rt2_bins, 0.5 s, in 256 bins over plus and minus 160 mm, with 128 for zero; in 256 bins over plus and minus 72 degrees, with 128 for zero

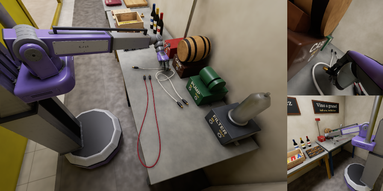R 748 -5 861, 3 -41 -91, -11 -91 41, 11, tips 15 32 122, 23 59 122, 7 57 122, -8 29 64, -17 31 57. Base. Camera 326 -634 1522, 21 55 -80, 94 -35 1

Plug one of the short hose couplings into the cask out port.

0 151 126 129 128 128 127 255 128 128 128 128 128 128 128 128 128 128 128 128 128 128 128 128 128 128
